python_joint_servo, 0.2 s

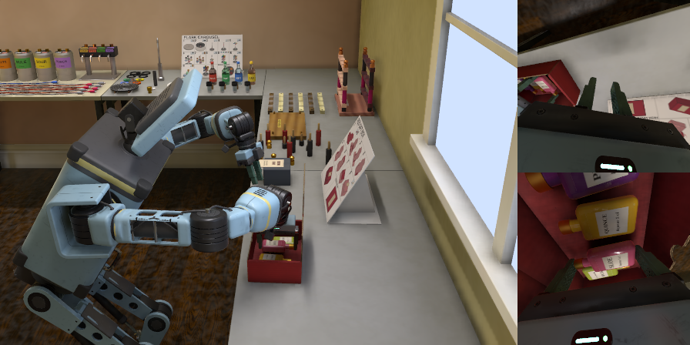R joints 126 14 -100 78 103 -67 -28, 569 19 39, -1 29 -96, -100 1 1, 102. L joints 117 63 -66 122 -92 92 -148, 485 275 152, 26 -13 -96, 43 90 0, 28. Torso joints 314. Base. Camera 645 -1529 1010, -8 91 -42, 100 8 -2
right.servo_j([2.204, 0.236, -1.746, 1.362, 1.803, -1.163, -0.484])
right.gripper.move(0.102)
left.servo_j([2.037, 1.108, -1.160, 2.128, -1.608, 1.609, -2.587])
left.gripper.move(0.028)
torso.move(0.314)
base.move(0.000, 0.000, 0.000)

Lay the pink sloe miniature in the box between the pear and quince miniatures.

right.servo_j([2.174, 0.233, -1.754, 1.356, 1.779, -1.142, -0.486])
right.gripper.move(0.092)
left.servo_j([2.036, 1.108, -1.160, 2.128, -1.608, 1.608, -2.587])
